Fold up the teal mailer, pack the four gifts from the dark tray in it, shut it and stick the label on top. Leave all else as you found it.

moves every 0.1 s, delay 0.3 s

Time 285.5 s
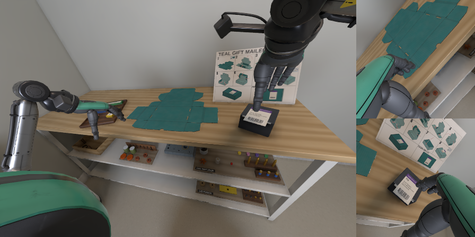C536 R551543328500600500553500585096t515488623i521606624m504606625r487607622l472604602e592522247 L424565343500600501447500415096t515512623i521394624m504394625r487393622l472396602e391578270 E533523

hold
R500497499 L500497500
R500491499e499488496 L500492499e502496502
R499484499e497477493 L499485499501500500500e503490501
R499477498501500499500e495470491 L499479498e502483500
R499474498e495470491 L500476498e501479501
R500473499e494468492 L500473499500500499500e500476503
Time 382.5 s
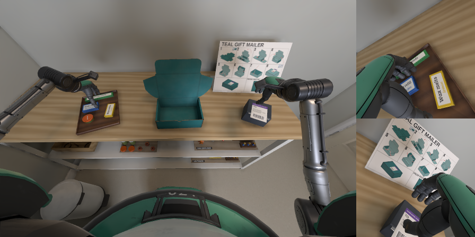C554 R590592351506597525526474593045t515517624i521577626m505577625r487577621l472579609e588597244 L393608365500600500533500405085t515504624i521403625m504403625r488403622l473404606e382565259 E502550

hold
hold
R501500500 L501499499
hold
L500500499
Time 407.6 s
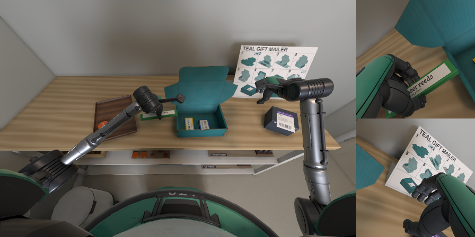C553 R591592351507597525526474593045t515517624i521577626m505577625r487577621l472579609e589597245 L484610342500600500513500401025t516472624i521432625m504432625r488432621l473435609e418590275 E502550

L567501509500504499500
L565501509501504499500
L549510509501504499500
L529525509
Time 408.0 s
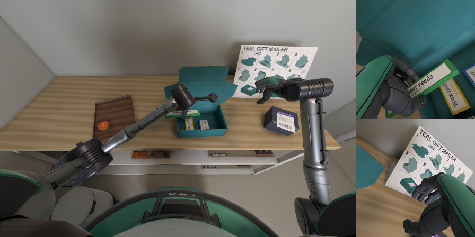C554 R591592351507597525526474593045t515517624i521577626m505577625r487577621l472579609e589597245 L511611345500600499506499400025t516472624i521432625m504432625r488432621l473435609e440589284 E502550

L509540511t500490497r499500501
L498547511
L495539507e496505495
L497524502i500507498r501503499
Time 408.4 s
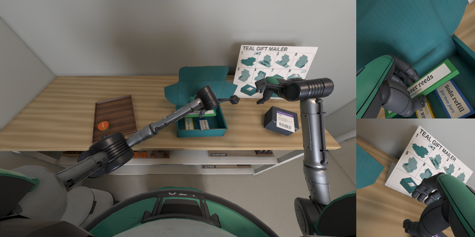C554 R591592351507597525526474593045t515517624i521577626m505577625r487577621l472579609e588597245 L526620350500600500503500400025t516472624i521432625m504432625r488432622l473435609e452587285 E502550

L498510500
hold
hold
hold
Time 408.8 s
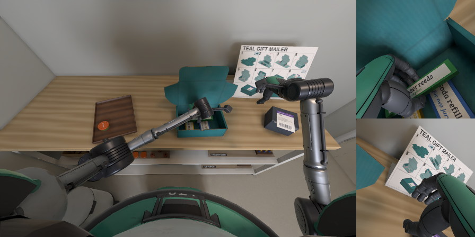C554 R591592351507597525526474593045t515517624i521577626m505577625r487577621l472579609e588597245 L525631351500600500502500400025t516472624i521432625m504432625r487433622l473435609e452589284 E502550

L500500500
Lt500492498i500505499m500502499r500501500
L500499500t500497500i500502500m500501500r500501500
Lt500501500i500499500m500499500r500499500l500499500
L500498500t500501500i500499500m500499500l500498500
Lt500501500i500498500m500498500r500497500l500497500
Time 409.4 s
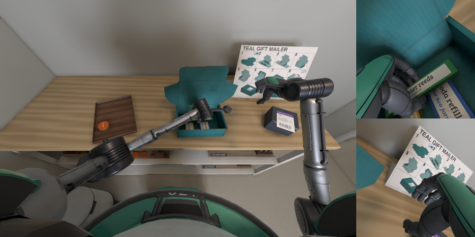C554 R591592351507597525526474593045t515517624i521577626m505577625r487577621l472579609e588597245 L525632351500600500503500400025t516473624i521432625m504432625r488433622l473435609e451589284 E502550

L500498500t500502500i500497500m500497500r500497500l500497500
L500496500t500506500i500494500m500494500r500492500l500493500
L500481500t499512500i500489500m500489500r500489500l500487500
L500464498t499516500i500485500m500485500r500484500l500480500
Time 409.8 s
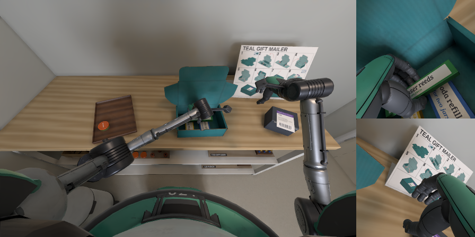C554 R591592351507597525526474593045t515517624i521577626m505577625r487577621l472579609e588597245 L525631351500600500503500400029t516475624i521430625m504431625r488431622l473432609e451589284 E502550

L494456486t499519500i500482500m500483500r500482500l500480499
L483459474500501501500t500519500i500484500m500482500r500483500l499483496
L461474478500503501500t500513500i500489500r500488500e461505495
L441489489499506500500e443504491
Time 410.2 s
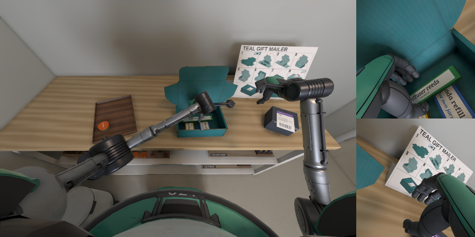C554 R591592351507597525526474593045t515517624i521577626m505577625r487577621l472579609e588597244 L524619349501600500503500400061t515491624i521414626m504415625r488414622l473411609e450588285 E502550

L432497495499507500500e435502485
L432497496499507500500e436497480
L433496495500507500500
L435496494500506500500
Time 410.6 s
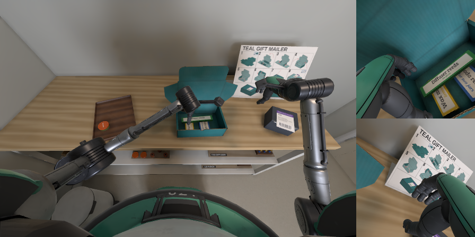C553 R591592351507597525526474593045t515517624i521577626m505577625r487577621l472579609e588597245 L507612343500600500497500400085t515504624i521403626m504403625r488402622l473405607e436589283 E502550

L435497495500506501500
L435499497499506501500
L435503499499505500500
L435506501500504500500e451461467
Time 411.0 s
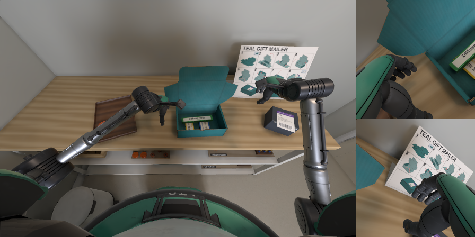C553 R591592351507597525526474593045t515517624i521577626m505577625r487577621l472579609e588597245 L476610341500600501486501401086t515504624i521403626m504402625r488402622l473405607e404584270 E502550

L435507502500503500500e456454469
L435507502500503500500
L435508502500503500500
L435509502500504500500
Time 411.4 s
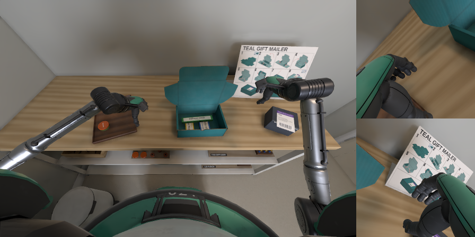C554 R591592351507597525526474593045t515517624i521577626m505577625r487577621l472579609e589597245 L452611340500600500480500402086t515504624i521403626m504402625r488402622l473405607e388574259 E502550

L435508503500504500500
L435507503500504500500
L434507503500503500500
L437511502500503500500
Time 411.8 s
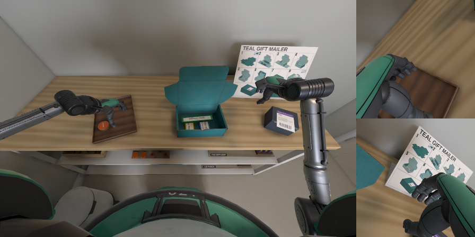C554 R591592351507597525526474593045t515517624i521577626m505577625r487577621l472579609e589597245 L425615341500600500474500403086t515504624i521403626m504402625r488402622l473405607e374551249 E502550

L459526502500504500500
L483540500500505500500
L498532499
L501512499
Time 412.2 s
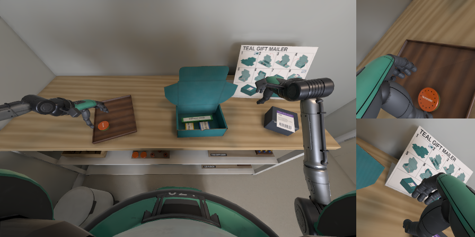C554 R591592351507597525526474593045t515517624i521577626m505577625r487577621l472579609e588597245 L397621343500600500468500405086t515504624i521403626m504402625r488402622l473405607e372535247 E502550

hold
hold
hold
hold
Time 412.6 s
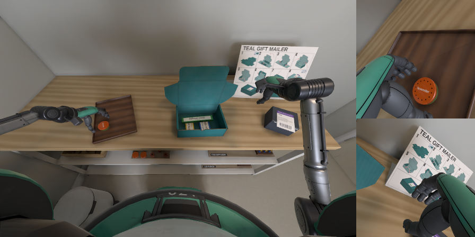C554 R591592351507597525526474593045t515517624i521577626m505577625r487577621l472579609e589597245 L397629342500600500465500406086t515504624i521403626m504402625r488402622l473405607e373544246 E502550

L503510501t500493500i500505500m500506500r500504500l500506502
L506519502t500488500i500511500m500511500r500510500l500512502
L505519501t500487500i500511500m500512500r500511500l500513502
L502512500t500488500i500511500m500512500r500511500l499509500
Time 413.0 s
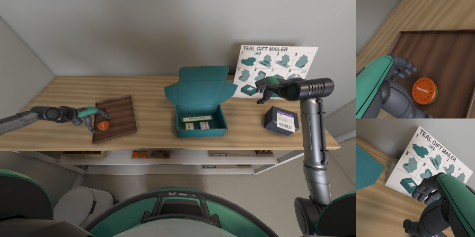C554 R591592351507597525526474593045t515517624i521577626m505577625r487577621l472579609e589597245 L397629342500600500465500406086t515504624i521403626m504402625r488402622l473405607e373544247 E502550

Lt500489500i500511500m500512500r500511500l499502499
Lt500497500i500501500m500501500r500506500l500498500
Lt500492500i500503500m500502500r500506500l500500499
Lt500488498i500505499m500502499r500504500l500502500
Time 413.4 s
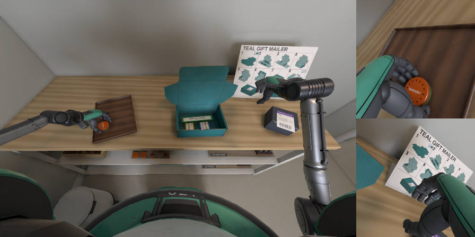C554 R591592351507597525526474593045t515517624i521577626m505577625r487577621l472579609e589597245 L398636343500600500466500406058t515489624i521416626m504415625r488415622l473420610e374551247 E502550

Lt500487498i499507499m500504499
Li499508499m500506499r500503499l500503500
L500502499t501490499m500506500r500503499l500503500
hold
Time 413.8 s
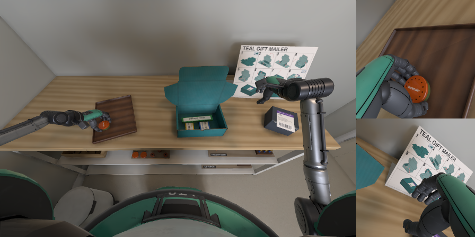C554 R591592351507597525526474593045t515517624i521577626m505577625r487577621l472579609e588597245 L398636343500600500466500406048t515482624i521420625m504419625r488423622l472421609e374551247 E502550

Lt501489499
L500499499
L500480499
L499463500
L500468500
L501487499
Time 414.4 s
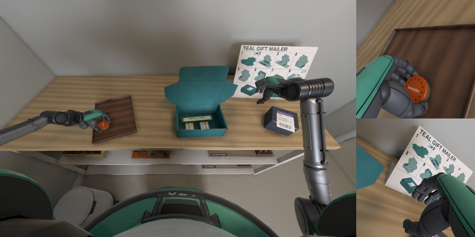C554 R591592351507597525526474593045t515517624i521577626m505577625r487577621l472579609e588597245 L398635343500600500465500406047t515483624i521421625m504420625r488425621l472424609e374551247 E502550

hold
hold
hold
hold
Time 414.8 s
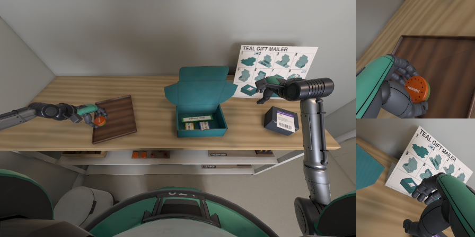C554 R591592351507597525526474593045t515517624i521577626m505577625r487577621l472579609e588597245 L398625343500600500465500406047t515483624i521421625m504420625r488425621l472424609e372541247 E502550

L528493499500508500500
L555486498500516500500
L568483498501519500500
L569483498501520500500
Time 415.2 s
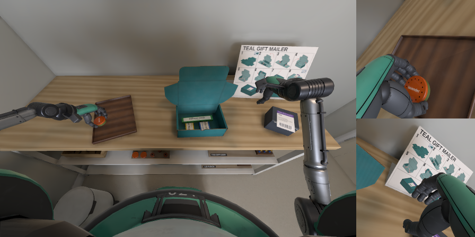C554 R591592351507597525526474593045t515517624i521577626m505577625r487577621l472579609e589597245 L398625343500600500465500406047t515483624i521421625m504420625r488425621l472424609e372541247 E502550

L569484498500520500500
L568484497500519499500
L567484497500519499500
L567484497500520500500
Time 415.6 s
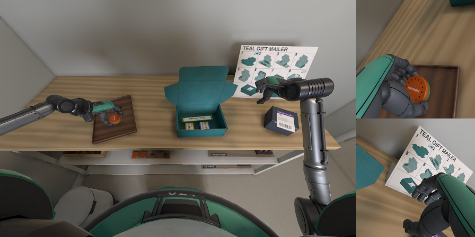C554 R591592351507597525526474593045t515517624i521577626m505577625r487577621l472579609e588597245 L423619342500600500443500418047t515483624i521421625m504420625r488425621l472424609e374551249 E502550

L569485497500519500500
L569487498500518499500
L569492498500518499500
L568496497501517499500
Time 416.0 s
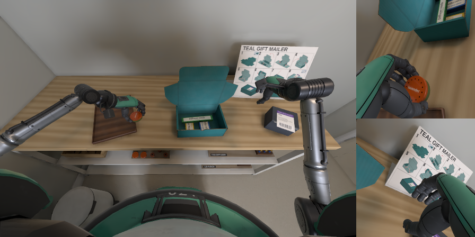C554 R591592351507597525526474593045t515517624i521577626m505577625r487577621l472579609e589597245 L452613340499600500422499437047t515483624i521421625m504420625r488425621l472424609e384567259 E502550

L569500497501515499500
L569502497500514499500
L569503497500515500500
L569503497501515500500
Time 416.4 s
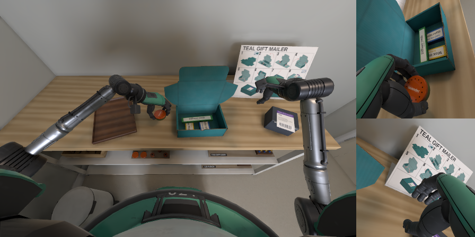C554 R591592351507597525526474593045t515517624i521577626m505577625r487577621l472579609e589597245 L481610339500600500409499459047t515483624i521421625m504420625r488425621l472424609e400577274 E502550

L572500497501515499500
L571499498500514499500
L557507498500512499500
L537520497501508499500
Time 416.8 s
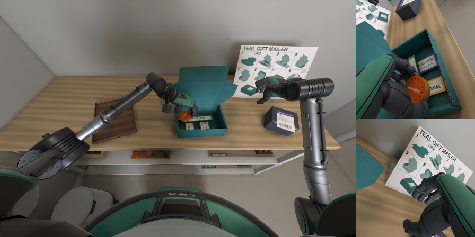C554 R591592351507597525526474593045t515517624i521577626m505577625r487577621l472579609e589597245 L510611338499600500402499480047t515483624i521421625m504420625r488425621l472424609e422581287 E502550

L515539497
L500551497
L495543498
L498525499
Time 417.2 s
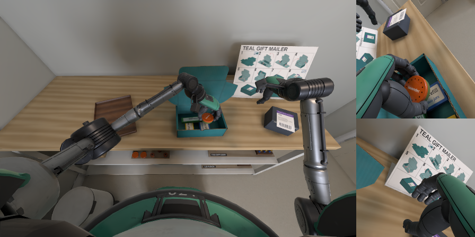C554 R591592351507597525526474593045t515517624i521577626m505577625r487577621l472579609e588597245 L535617337499600500400499498047t515483624i521421625m504420625r488425621l472424609e443581293 E502550

L500510500
hold
hold
hold
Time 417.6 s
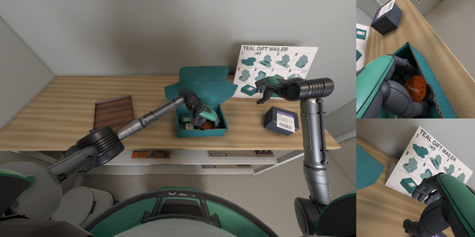C554 R591592351507597525526474593045t515517624i521577626m505577625r487577621l472579609e589597245 L535631337500600500400500498047t515483624i521421625m504420625r488425621l472424609e444584289 E502550

Rt500497501i500503500m499503500r500503500l500503500 L500499499t500491499i500505500m500504499
Rt500491501i500508500m499509500r500509500l500509500 Lt500497500i500502500m500501500
Rt500486500i500514500m500514500r500514500l501510499 L500498500t500501500i500499500m500499500r500499500l500499500
Rt500486500i500514500m500514500r500514500l501510498 Lt500501500r500498500l500498500
